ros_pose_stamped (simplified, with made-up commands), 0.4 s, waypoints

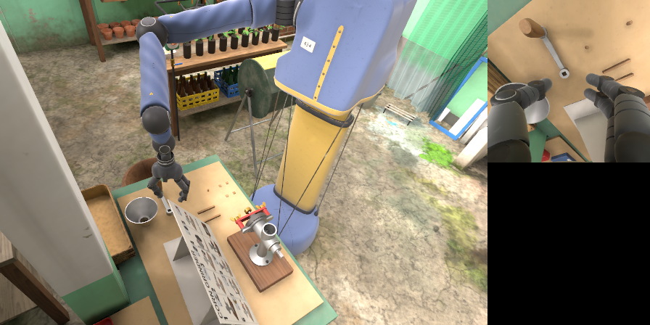R 816 -163 987, 3 5 -100, -63 77 2, 60, tips 0 -42 177, 15 40 178, -15 41 178. Base. Camera 1257 466 1964, -57 -39 -72, -64 76 9
pose: {position: {x: 0.8164, y: -0.1631, z: 0.9865}, orientation: {x: -0.336, y: 0.941, z: 0.019, w: 0.025}}
gripper: {position: 0.0602}
thumb: {thumb_x: 0.0000, thumb_y: -0.0422, thumb_z: 0.1767}
index: {index_x: 0.0152, index_y: 0.0403, index_z: 0.1783}
middle: {middle_x: -0.0152, middle_y: 0.0406, middle_z: 0.1782}
base: {forward: 0.0000, left: 0.0000, turn_left: 0.000}

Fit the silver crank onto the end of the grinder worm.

pose: {position: {x: 0.8227, y: -0.1649, z: 0.9717}, orientation: {x: -0.383, y: 0.924, z: -0.002, w: 0.003}}
gripper: {position: 0.0599}
thumb: {thumb_x: 0.0000, thumb_y: -0.0425, thumb_z: 0.1763}
index: {index_x: 0.0152, index_y: 0.0406, index_z: 0.1783}
middle: {middle_x: -0.0152, middle_y: 0.0404, middle_z: 0.1776}
